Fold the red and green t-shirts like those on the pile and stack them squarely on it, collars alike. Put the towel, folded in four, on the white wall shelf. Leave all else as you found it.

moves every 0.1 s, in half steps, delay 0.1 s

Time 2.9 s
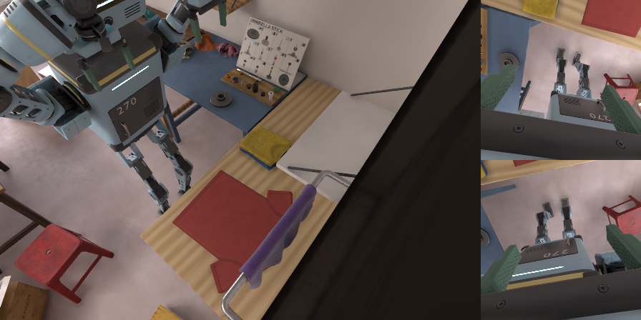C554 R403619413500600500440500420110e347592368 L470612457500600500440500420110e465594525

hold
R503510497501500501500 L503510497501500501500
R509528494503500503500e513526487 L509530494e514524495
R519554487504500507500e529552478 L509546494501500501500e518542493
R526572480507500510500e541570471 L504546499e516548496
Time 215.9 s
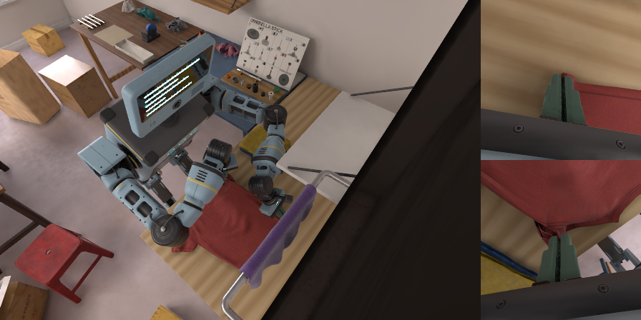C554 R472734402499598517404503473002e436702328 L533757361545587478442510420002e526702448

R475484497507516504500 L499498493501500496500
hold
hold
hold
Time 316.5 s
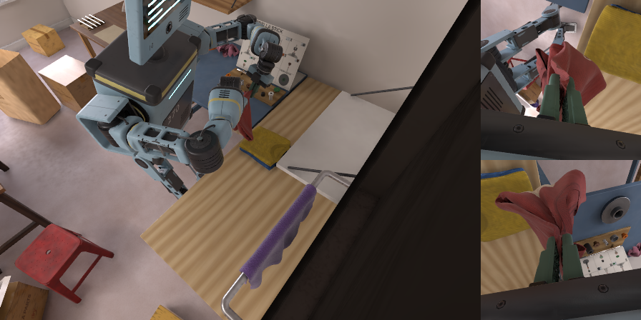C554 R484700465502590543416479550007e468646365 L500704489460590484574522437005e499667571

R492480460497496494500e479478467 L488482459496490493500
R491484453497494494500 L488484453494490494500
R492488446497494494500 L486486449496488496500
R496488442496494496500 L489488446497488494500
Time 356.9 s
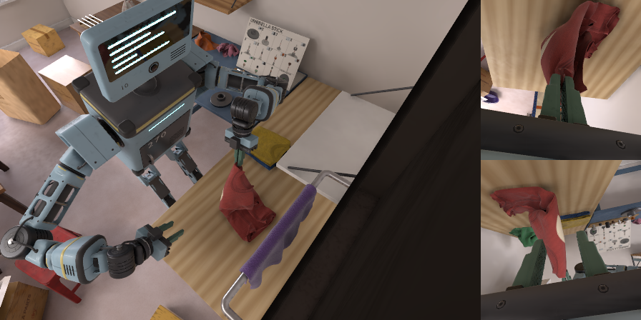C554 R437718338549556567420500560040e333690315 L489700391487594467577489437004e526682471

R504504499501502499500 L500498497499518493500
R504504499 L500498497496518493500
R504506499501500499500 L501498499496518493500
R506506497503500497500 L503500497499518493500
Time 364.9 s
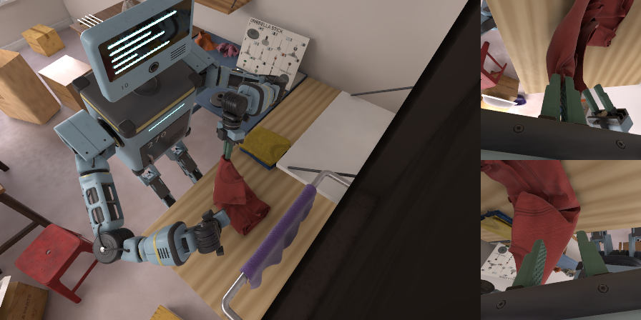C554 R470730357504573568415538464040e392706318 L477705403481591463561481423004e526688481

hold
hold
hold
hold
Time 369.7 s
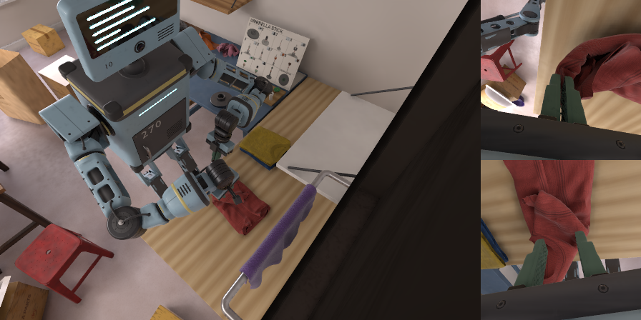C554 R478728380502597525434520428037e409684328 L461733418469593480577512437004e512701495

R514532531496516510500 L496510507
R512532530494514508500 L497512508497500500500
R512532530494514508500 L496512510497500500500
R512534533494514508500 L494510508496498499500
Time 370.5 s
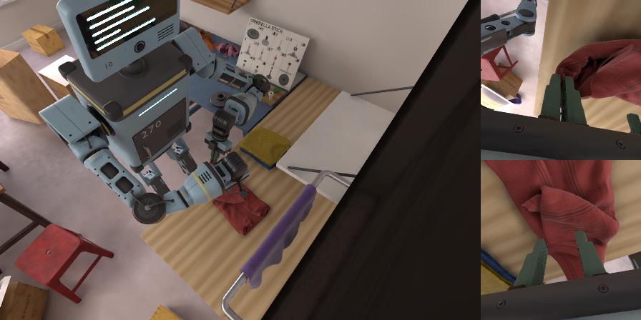C554 R483743393493598517418504443037e421689342 L458738421471592474578507438004e510703502

R508542531494512508500 L491512508494498500500
R505526520 L494508506496498499500
hold
hold
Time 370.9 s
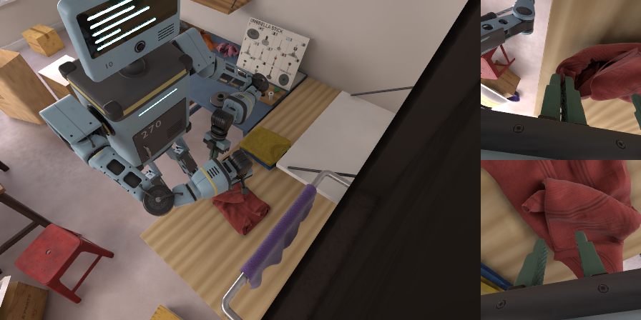C554 R485750399489598514414498449037e425692350 L457740423472591470579504439004e508705506

R500500500500502500500
R500500500
R500500500500500500500
hold
hold
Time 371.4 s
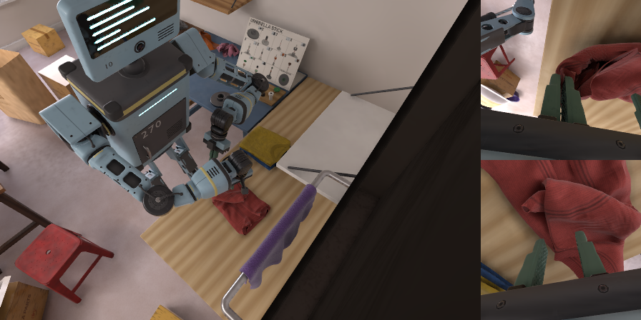C554 R485750399489598514414498449037e425692350 L457740423472591470579504439004e508705506

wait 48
R501502501499500499500
R503506503496502499500
R503508506
R504510507496502499500
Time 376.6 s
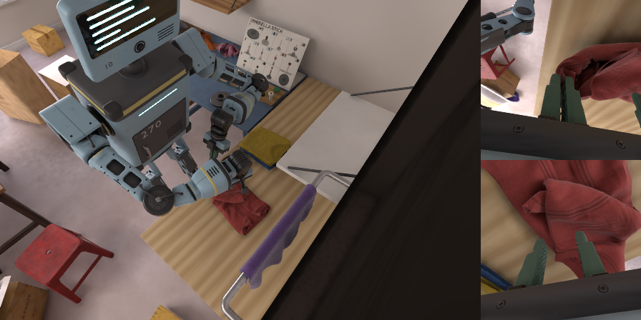C554 R485750399490599513414498450037e426692350 L457740423472591470579504439004e508705506

R506510506496502499500
R504508504496502499500
R504508504496504499500
R501510504496504499500
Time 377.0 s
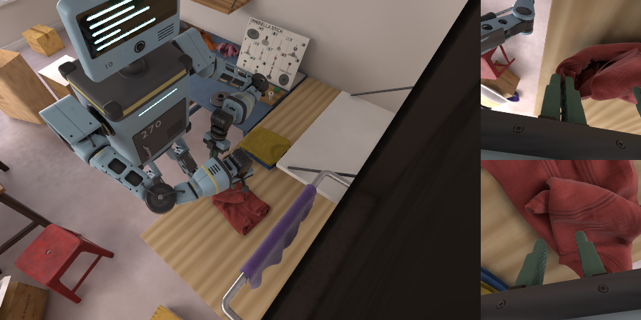C554 R486752400491599510413497451037e427692352 L457740423472591470579504439004e508705506

R503512503496502499500
R501512501496502499500
R500510503497502497500
R500510503497502497500
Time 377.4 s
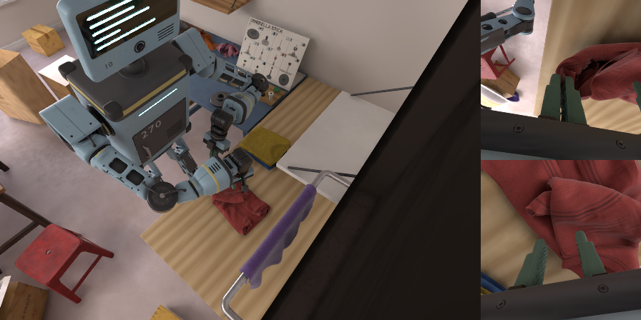C554 R487755401492599507412496453037e427693353 L457740423472591470579504439004e508705506

R501512501496502499500
R501512501496502499500
R501512501497502497500
R500512500499502499500
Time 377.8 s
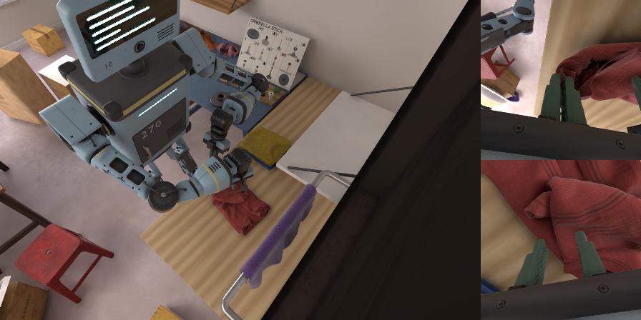C554 R487757401494600505411497455037e427694354 L457740423472591470579504439004e508705506

R500512500
R500510500
R500510500
R500512500
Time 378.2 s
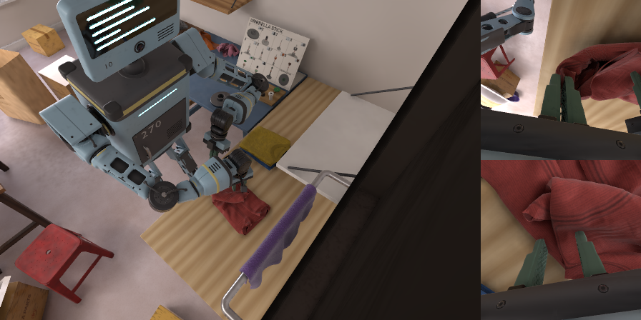C554 R487760401494600504411497455037e427695355 L457740423472591470579504439004e508705506

R500510500
hold
hold
hold
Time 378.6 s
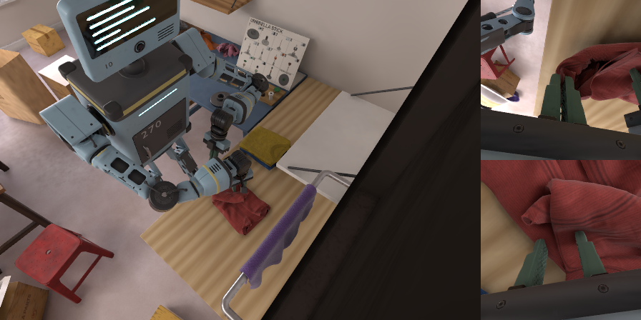C554 R487761401494600504411497455037e427696355 L457740423472591470579504439004e508705506

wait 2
R499500499500500500493
R497500497500502500486
hold
R496500499500500500492
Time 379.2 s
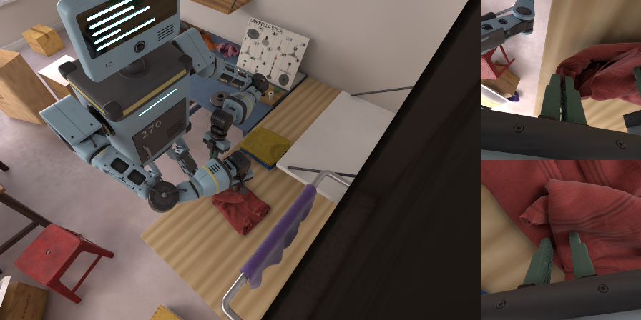C554 R486761401495600504410497456023e427696355 L457740423472591470579504439004e508705506

hold
R496500499500500500492
R496500499500500500493
R496500499500500500495
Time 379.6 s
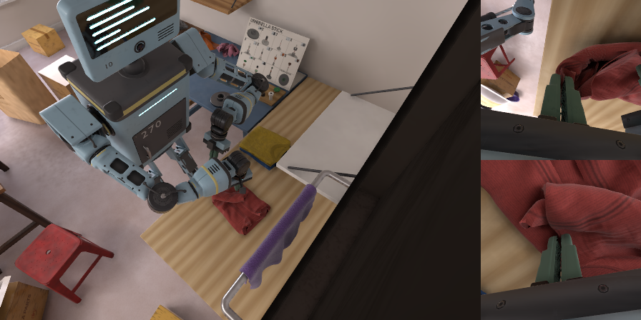C554 R486761401495600504410497456005e426696354 L457740423472591470579504439004e508705506

hold
R499500499
hold
hold
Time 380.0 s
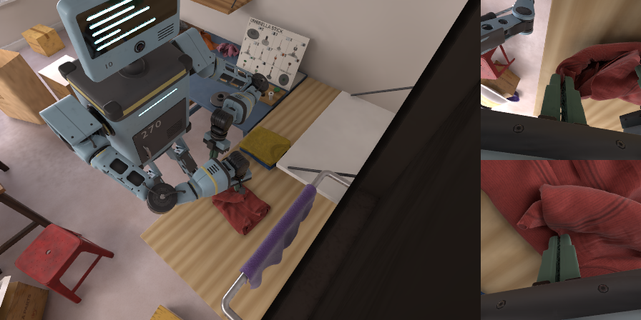C554 R485761400495600504410497456002e426696354 L457740423472591470579504439004e508705506

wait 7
R499496499
R494478491503504497500
R490458484506508497500
R487450481507510496500
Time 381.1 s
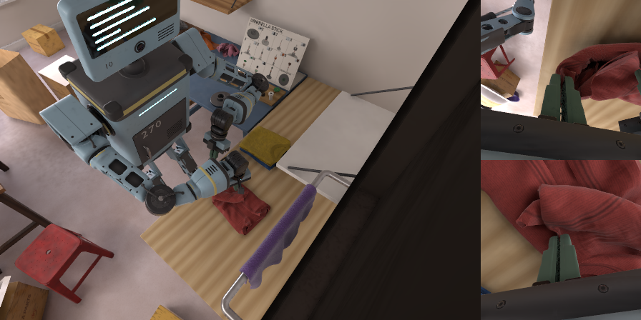C554 R484758399496600506409499458002e425695352 L457740423472591470579504439004e508705506

R487454481507512496500
R487462481507514496500
R485468481507514499500
R485472481507516499500e475504474
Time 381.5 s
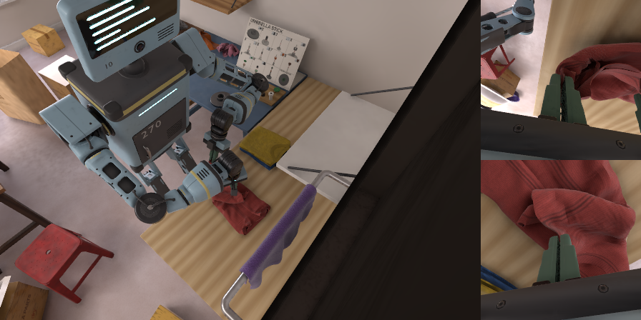C554 R481749395500599511406504466002e420693343 L457740423472591470579504439004e508705506

R485474481506518497500
R482478481504518499500
R483478480506516500500
R483480480507516499500
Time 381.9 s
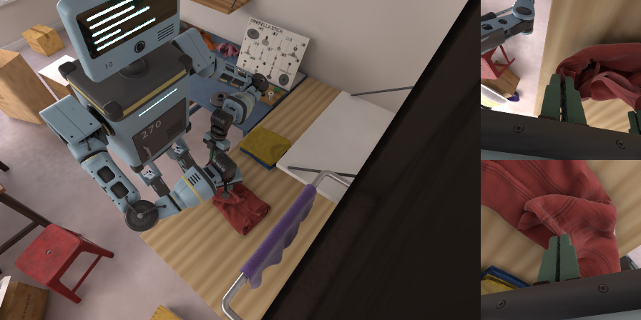C554 R478743391503599515403506479002e415693338 L457740423472591470579504439004e508705506

R482484481507518499500
R479490481506518500500
R480494480504516499500
R487498487504510499500
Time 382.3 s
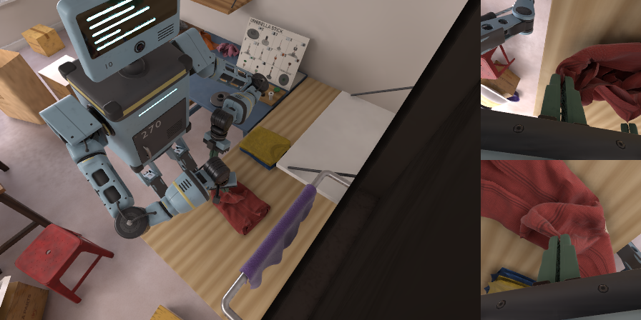C554 R474740387505598520401507492002e408693332 L457740423472591470579504439004e508705506

hold
hold
hold
hold
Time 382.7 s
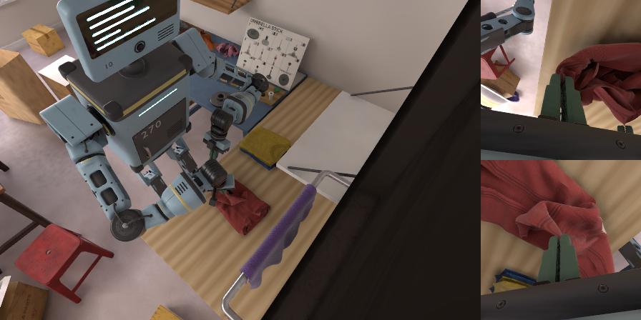C554 R473740386507598521400508494002e406694331 L457740423472591470579504439004e508705506

hold
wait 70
R492490491500508500500 L508490500501500499500
R483480483500516500500 L516482502503498497500
R479476479501520499500 L520476500501498496500
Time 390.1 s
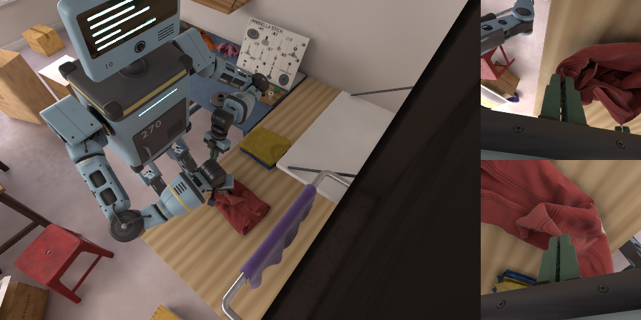C554 R472738385507598521400508498002e405694330 L458738423473592471579504439004e508704506

R479478479503520500500 L520478500
R480478483503518500500 L521478499501500496500
R480478486501518499500 L523478497501498496500
R480476486501518499500 L521478496
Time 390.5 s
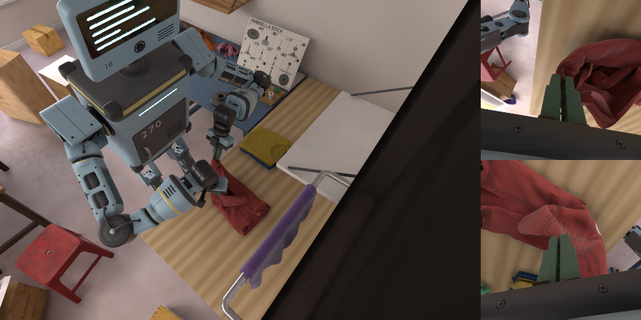C554 R467734381511597521401508512002e399693326 L463733423476593472579502439004e511701505

R482476487503518500500 L521478496503498497500
R485478490501518501500 L521476496501498496500
R485478490501520501500 L523476495501498496500
R486476494503520500500 L521478493503500497500
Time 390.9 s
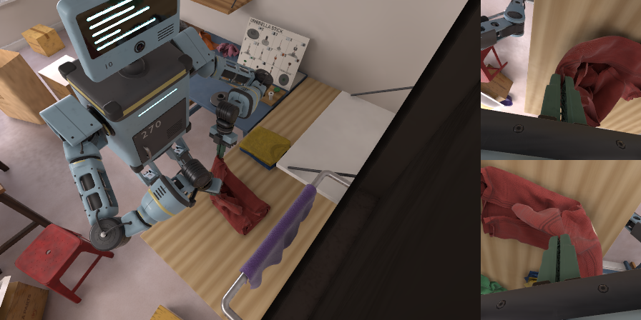C554 R463728378514597520404508526002e394691323 L467728422478594472580501440004e513698504

R484476496503518500500 L521478490503500497500
R486478497503518503500 L524478490503500497500
R486478497501518504500 L524476490503500497500
R486478500501518504500 L526476489504500496500
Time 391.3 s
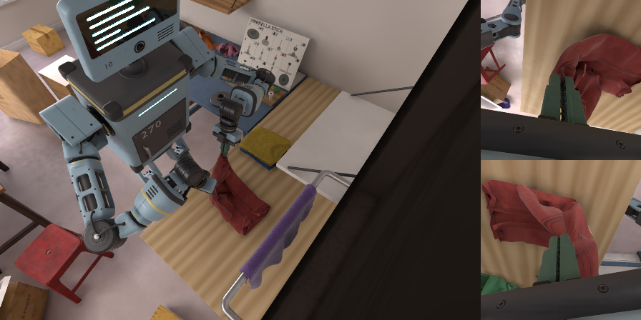C554 R460723377515597520408506540001e392690321 L472724420480595474580501440004e515695501

R484476501503518503500 L526476486504498496500
R484476501504518504500 L526478486504498496500
R484478504504518504500 L526478486503500497500
R486478505503518503500 L527476485503500497500
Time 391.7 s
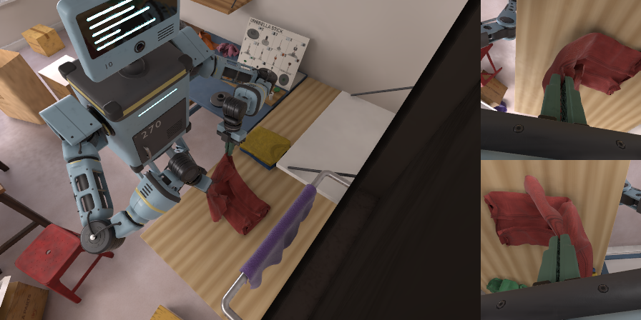C554 R457718377515597520415503552001e391688320 L478718417483596477580500440004e517691497

R486478505503516503500 L527478485504500496500
R491486503501510501500 L516486490
hold
L500500500
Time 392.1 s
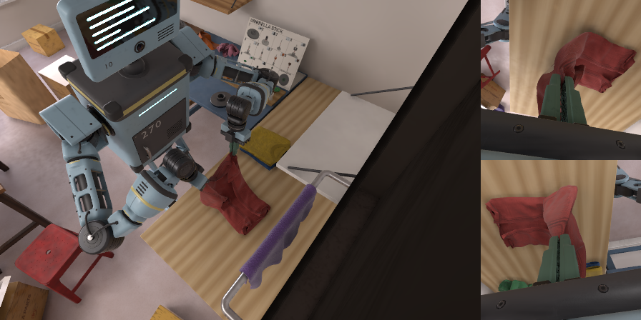C554 R454715378516597520420501560001e390687319 L482715415485597479580500440004e519688493

hold
hold
hold
hold
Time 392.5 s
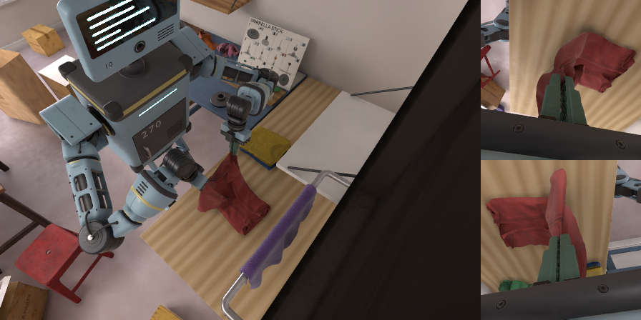C554 R454715378516597520420501560001e390687319 L482715415485597479580500440004e519688493

hold
hold
hold
hold
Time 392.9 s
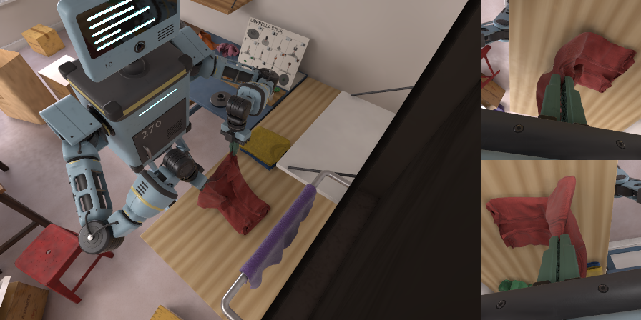C554 R454715378516597520420501560001e390687319 L482715415485597479580500440004e519688493

hold
hold
hold
hold
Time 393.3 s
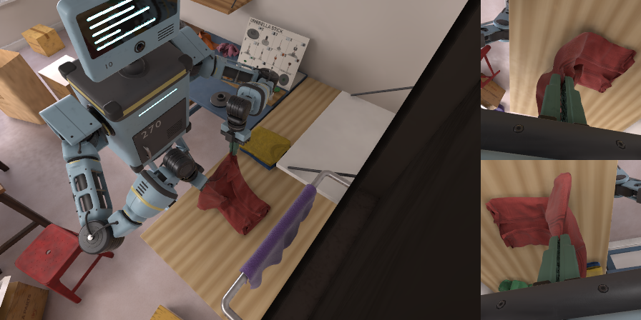C554 R454715378516597520420501560001e390687319 L482715415485597479580500440004e519688493

hold
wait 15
R519508487499502496500 L516510485496498499500
R536518474497504491500 L533518468492496497500
R541524471499504490500 L539524462489496494500
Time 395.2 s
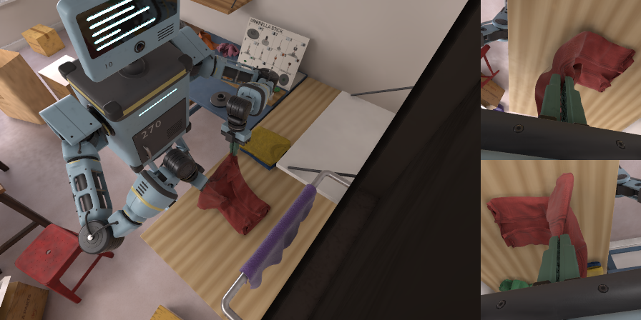C554 R456715377517597520420502560001e390687319 L483715414486597478580499441004e519689493

R540524472497504489500 L536526465489496491500
R537526472497504489500 L532528466490496493500
R534530475497504489500 L530530468489496494500
R534534478497502489500 L527532468489496494500
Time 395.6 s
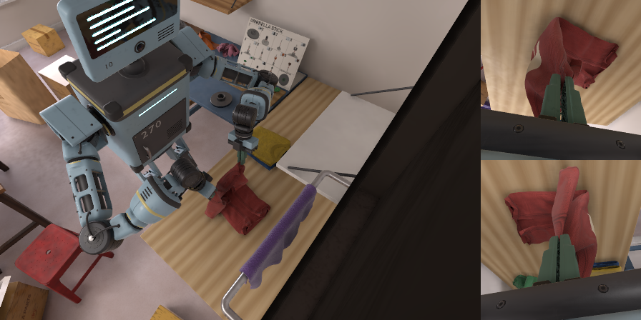C554 R465721371525595517422509562001e389690320 L491721406490595471582491443004e518691493

R533534479496502490500 L524534471492498494500
R531538481497504491500 L522538471493498496500
R530540482497504491500 L520542469493496496500
R528544486497502491500 L519544471492496494500
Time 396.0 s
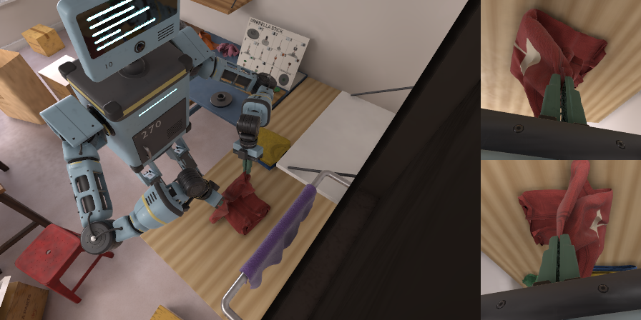C554 R472728366532593515425516564001e388693321 L496729399494593464582484445004e516695492

R528546486497502491500 L517544472492496494500
R527546488499504490500 L516546473493498496500
R523546489500504492500 L513548476493498496500
R518548490499502493500 L512548478493498496500
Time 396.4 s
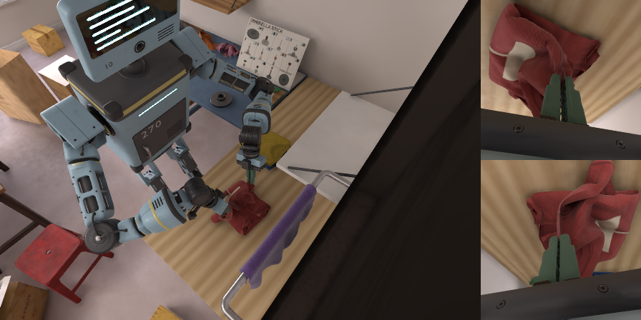C554 R478738363539591513427522565001e388697323 L500738392498591459583479448004e513699490

R517550492497502494500 L510548482493498496500
R518550493497502494500 L509550483494498497500
R517550495499502496500 L507550485496498499500
R513552496499502496500 L507552485497498497500
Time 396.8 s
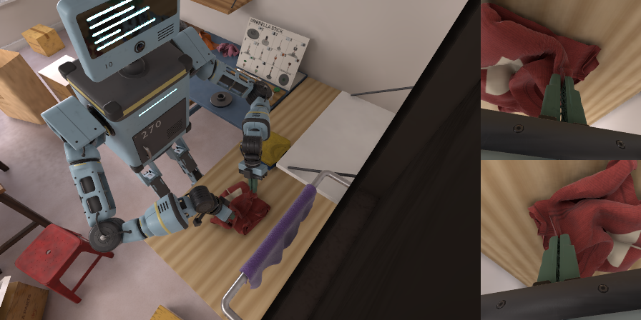C554 R482748361542590511429525566001e387702326 L502748389501590456583475450004e510704490

R511550497499502496500 L504550487496498496500
R507532499 L501532493
L501510499
R500498500499500499500
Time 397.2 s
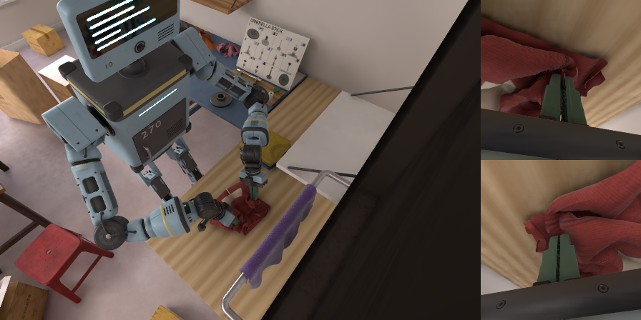C554 R485759361545589510430528566001e387706329 L503759385503588453583472452004e508708488

R500500500
hold
hold
R500504500 L500504500
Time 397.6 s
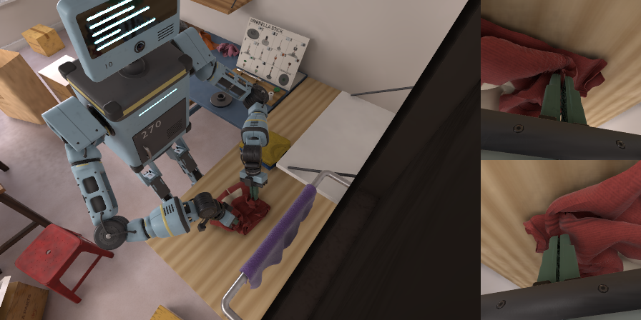C554 R485759361545589510431528566001e387706329 L503759385503588453583472452004e507708488

R500508500 L500508500
R500512500 L500512500
R500512500 L500512500
R500512500 L500512500
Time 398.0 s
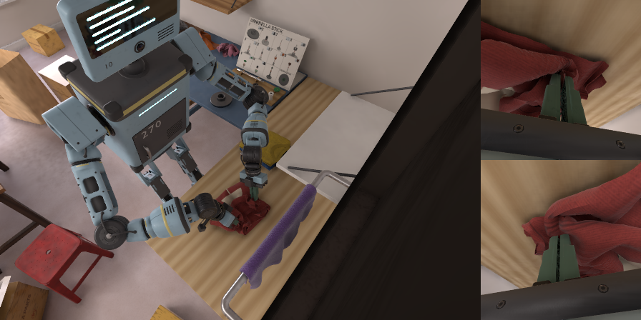C554 R485760361546588510431528566001e387706329 L503760385503588453583472452004e507708488

R500512500 L500512500
R500512500 L500512500
R500496500 L500496500
hold
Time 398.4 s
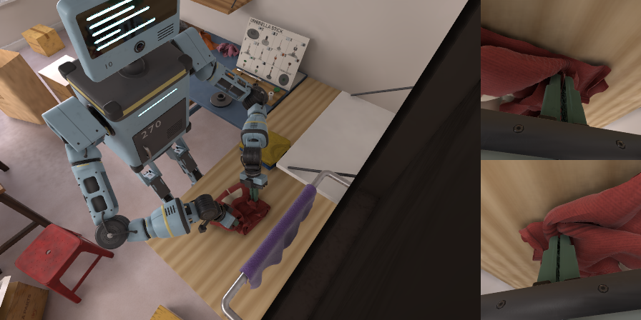C554 R485763361546588510431528566001e387707330 L503762385503588453583472452004e507709488

L500498500
hold
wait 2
R500502500
R500506500
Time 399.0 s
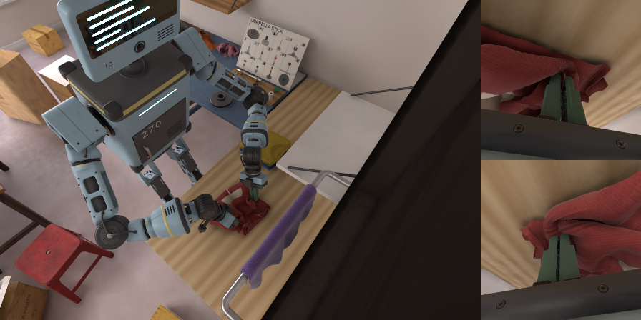C554 R485762361546588510431528566001e387707330 L503761385503588453583472452004e507709488

R500510500
R500512500
R500512500
R500512500
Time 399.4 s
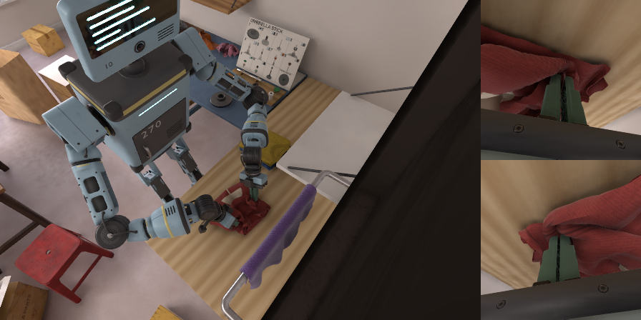C554 R485763361546588510431528566001e387708330 L503761385503588453583472452004e507709488

R500512500
R500498500
hold
hold
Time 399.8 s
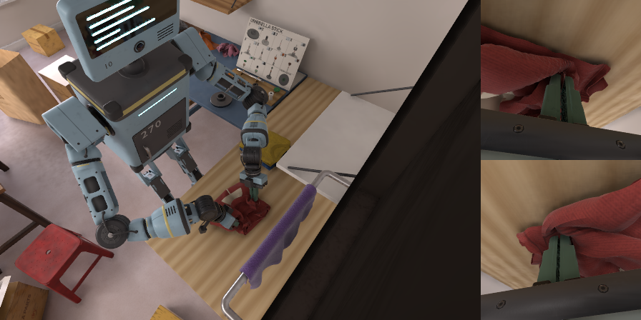C554 R485764361546588510431528566001e387708331 L503761385503588453583472452004e507709488

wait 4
L500500500
hold
hold
R500502500 L501502499
hold
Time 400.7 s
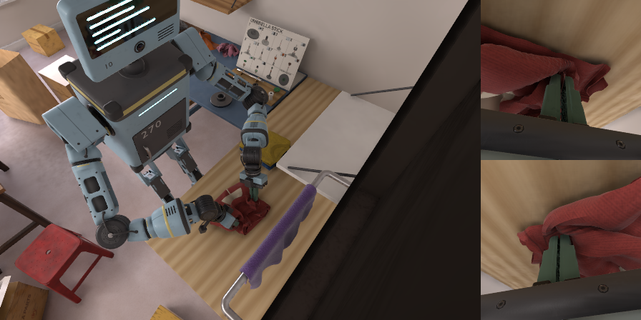C554 R485764361546588510431528566001e387708331 L503761385503588453583472452004e507709488

R501504499 L500502497
R507502490 L507502490
R514502480 L513502482
R519500476 L517498478
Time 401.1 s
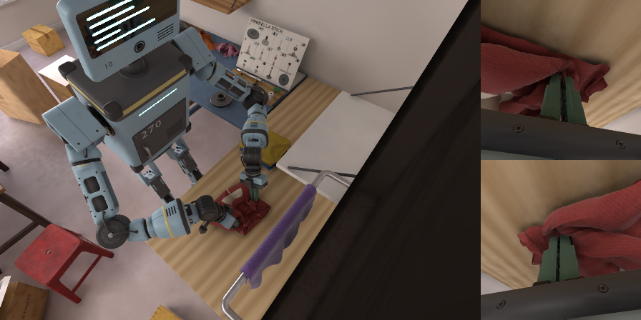C554 R486764360546588510431528566001e388708331 L504762384503588453583472452004e507709487

R519500476 L520496478
R517498475 L520496478
R517498475 L519496476
R519498476 L519496479
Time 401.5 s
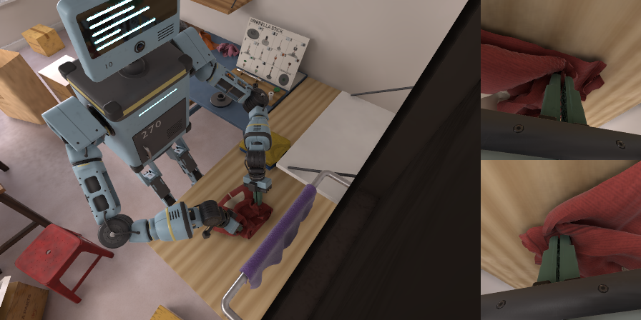C554 R489764355545589510430528566001e390706330 L508761380503588453583472452004e507708483

R519500476 L519496479
R519500476 L519496479
R519500476 L519500476
R519500476 L516500476
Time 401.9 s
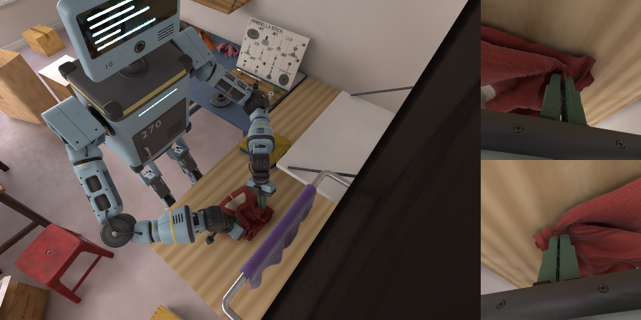C554 R493764350545589510431528566001e393705331 L512760375503588453583472452004e507707478

R517502478 L517498478
R520504478 L519498476
R520504478 L519502476
R519502476 L519504476
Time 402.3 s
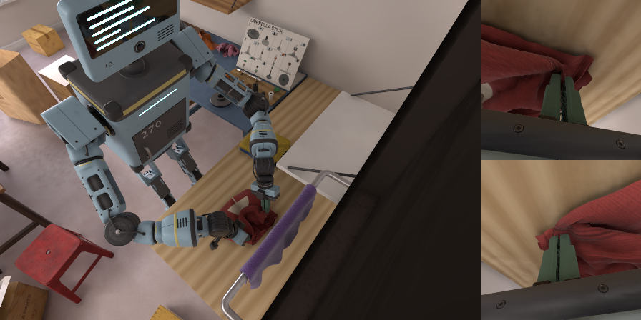C554 R498764345546588510431528566001e397704332 L516760370503588453583472452004e507705472

R519504476 L519502476
R519502476 L519498476
R517500478 L517496478
R517500475 L519498476
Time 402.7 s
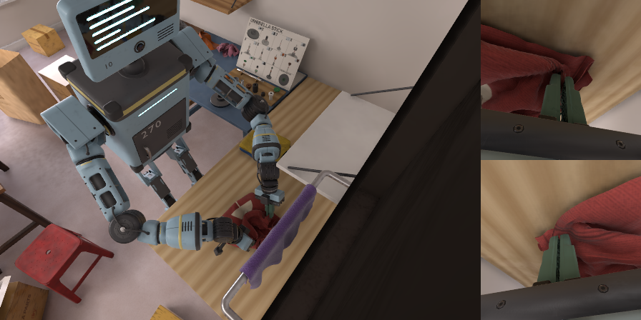C554 R501764340546588510431529566001e401702333 L519760365503588453583472452004e506704466

R517498478501500499500 L519502476
R510498485 L511502486
R503500494500500500500 L503500494
hold
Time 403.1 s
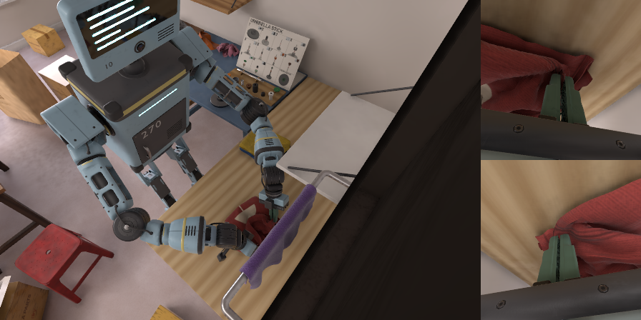C554 R505764335546588510431528566001e404701334 L523760360503588453583472452004e505702461

L500500500
R500498500 L500498500
R493478501499502499500 L497484506500498497500
R486452503496502496500 L494466511497498494500
